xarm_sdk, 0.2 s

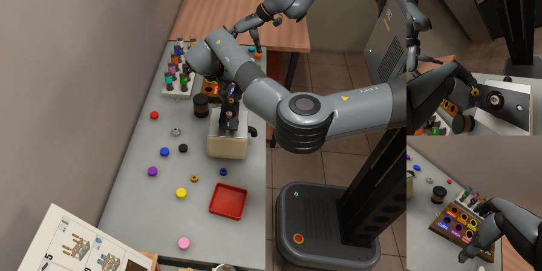R 490 -260 996, 0 0 -100, 100 -1 0, 96, tips 17 -13 122, 29 106 123, 6 107 125, -18 107 121. L 510 1 977, 0 2 -100, 67 74 2, 17, tips 16 -29 123, 25 -63 124, 6 -62 124, -13 -40 60. Base. Camera 472 716 1642, 12 -64 -76, -99 -16 -2
right.set_servo_cartesian([489.5, -259.7, 996.2, 179.7, -0.1, 89.5])
right.set_gripper_position(850)
right.move_thumb(16.9, -12.7, 121.9)
right.move_index(29.1, 106.0, 123.5)
right.move_middle(5.6, 107.0, 124.6)
right.move_ring(-18.0, 106.8, 121.1)
left.set_servo_cartesian([509.5, 1.1, 977.3, 178.9, -0.8, 137.6])
left.set_gripper_position(146)
left.move_thumb(15.8, -29.3, 123.5)
left.move_index(24.9, -62.6, 124.2)
left.move_middle(5.6, -62.0, 123.9)
left.move_ring(-13.2, -40.1, 59.9)
base.move(0.0, 0.0, 0.0)

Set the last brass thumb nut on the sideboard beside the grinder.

right.set_servo_cartesian([489.7, -260.7, 996.0, 179.7, -0.1, 89.5])
left.set_servo_cartesian([509.2, 0.1, 975.2, 178.9, -0.3, 164.6])
left.set_gripper_position(14)
left.move_thumb(18.9, -47.2, 118.4)
left.move_index(24.0, -55.3, 122.0)
left.move_middle(5.6, -54.7, 120.9)
left.move_ring(-13.2, -41.1, 57.9)
